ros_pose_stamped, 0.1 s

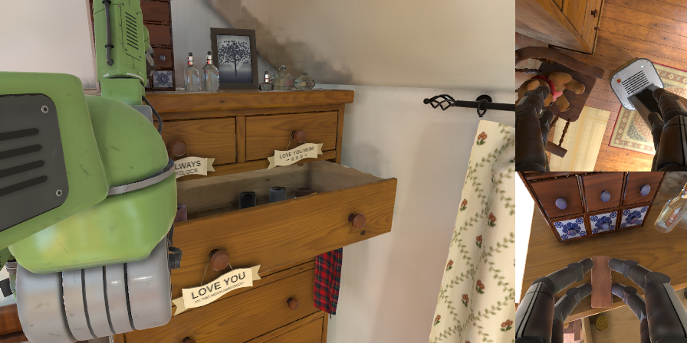R 617 136 1616, 65 40 -64, 52 -85 0, 17, tips 19 -17 146, 18 17 146, -18 20 147, -18 -19 147. L 335 210 1087, 10 -6 -99, -56 -83 -1, 126, tips 18 74 147, 18 -74 147, -18 -74 147, -18 74 147. Camera -129 -388 1608, 93 25 -28, 26 -96 1
right_pose: {position: {x: 0.6171, y: 0.1361, z: 1.6158}, orientation: {x: -0.872, y: -0.247, z: -0.407, w: 0.113}}
right_gripper: {position: 0.0174}
right_thumb: {thumb_x: 0.0188, thumb_y: -0.0166, thumb_z: 0.1464}
right_index: {index_x: 0.0184, index_y: 0.0168, index_z: 0.1464}
right_middle: {middle_x: -0.0184, middle_y: 0.0196, middle_z: 0.1471}
right_ring: {ring_x: -0.0184, ring_y: -0.0194, ring_z: 0.1470}
left_pose: {position: {x: 0.3347, y: 0.2102, z: 1.0871}, orientation: {x: 0.954, y: -0.294, z: 0.055, w: 0.014}}
left_gripper: {position: 0.1261}
left_thumb: {thumb_x: 0.0184, thumb_y: 0.0740, thumb_z: 0.1466}
left_index: {index_x: 0.0184, index_y: -0.0741, index_z: 0.1465}
left_middle: {middle_x: -0.0184, middle_y: -0.0741, middle_z: 0.1465}
left_ring: {ring_x: -0.0184, ring_y: 0.0741, ring_z: 0.1465}

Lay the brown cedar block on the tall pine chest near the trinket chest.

right_pose: {position: {x: 0.6187, y: 0.1373, z: 1.6153}, orientation: {x: -0.872, y: -0.247, z: -0.407, w: 0.113}}
right_gripper: {position: 0.0176}
right_thumb: {thumb_x: 0.0188, thumb_y: -0.0168, thumb_z: 0.1465}
right_index: {index_x: 0.0184, index_y: 0.0169, index_z: 0.1463}
right_middle: {middle_x: -0.0184, middle_y: 0.0056, middle_z: 0.1423}
right_ring: {ring_x: -0.0184, ring_y: -0.0056, ring_z: 0.1423}
left_pose: {position: {x: 0.3354, y: 0.2108, z: 1.0868}, orientation: {x: 0.954, y: -0.294, z: 0.055, w: 0.014}}
